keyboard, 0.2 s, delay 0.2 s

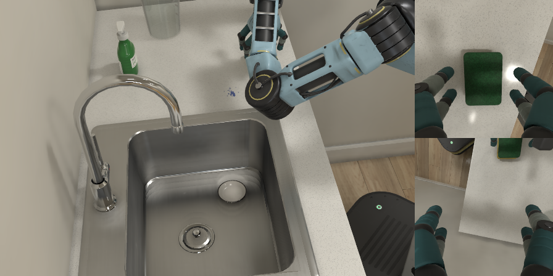R 99 794 1498, 0 100 0, -94 0 -34, 112, tips 19 -66 131, 19 66 131, -19 66 131, -19 -66 131. L 80 955 1329, -6 97 24, 95 -2 32, 81, tips 18 49 131, 19 -49 131, -19 -50 131, -19 48 131. Camera 1913, -5 70 71, 100 8 0

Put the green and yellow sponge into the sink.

L> f9 x21 thumb 0 -9 0 index 0 11 0 middle 0 11 0 ring 0 -14 0
